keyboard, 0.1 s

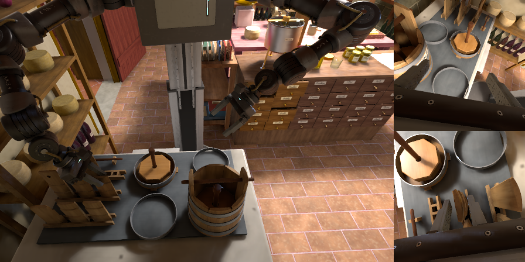R -346 636 415, 49 87 2, 4 0 -100, 32. L 77 519 576, -73 64 -23, -30 0 96, 110. Base. Camera 774, -1 70 71, 100 1 0

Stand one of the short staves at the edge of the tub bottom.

R> f1 x32
